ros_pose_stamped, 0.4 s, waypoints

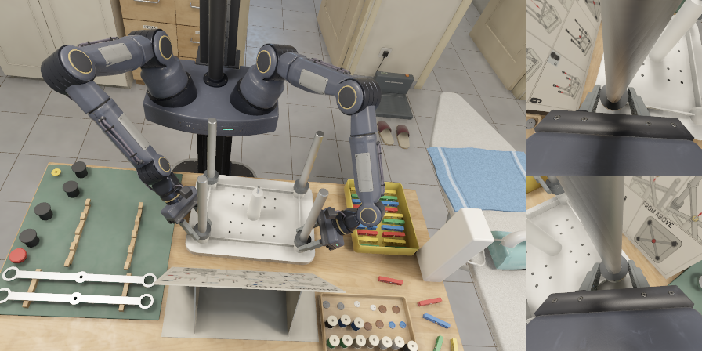R 541 5 75, 38 60 -70, 85 -53 0, 49. L 555 305 75, 5 -71 -70, -100 -7 0, 50. Base. Camera 1086 64 1061, -61 10 -79, 0 99 13
right_pose: {position: {x: 0.5406, y: 0.0054, z: 0.0748}, orientation: {x: -0.807, y: -0.447, z: -0.337, w: 0.187}}
right_gripper: {position: 0.0493}
left_pose: {position: {x: 0.5547, y: 0.3054, z: 0.0753}, orientation: {x: 0.674, y: -0.631, z: 0.280, w: 0.263}}
left_gripper: {position: 0.0496}
base: {forward: 0.0000, left: 0.0000, turn_left: 0.000}

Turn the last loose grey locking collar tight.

right_pose: {position: {x: 0.5423, y: 0.0038, z: 0.0748}, orientation: {x: -0.887, y: -0.260, z: -0.366, w: 0.106}}
right_gripper: {position: 0.0444}
left_pose: {position: {x: 0.5544, y: 0.3058, z: 0.0740}, orientation: {x: 0.552, y: -0.740, z: 0.229, w: 0.309}}
left_gripper: {position: 0.0446}
base: {forward: -0.0001, left: -0.0002, turn_left: 0.000}
